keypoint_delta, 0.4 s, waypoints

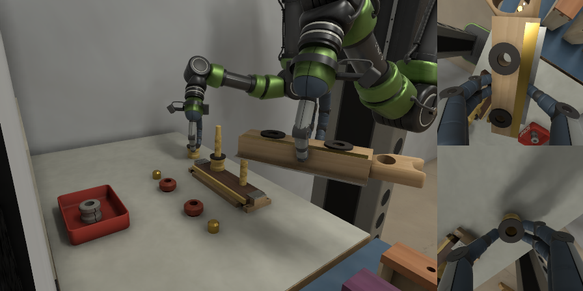R -72 308 871, 0 100 0, 5 0 100, 34, tips 0 -25 145, 12 27 146, -12 25 146. L 151 153 447, 7 99 12, -49 14 -86, 51, tips 0 33 145, 12 -35 146, -12 -35 146. Base. Camera 1203, 1 34 94, 100 -2 0

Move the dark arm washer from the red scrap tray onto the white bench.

R500502500500500491501500510t500494500i500505500m500505500 L500499500507498513493502487t500461484i500535487m500535488 B500500500
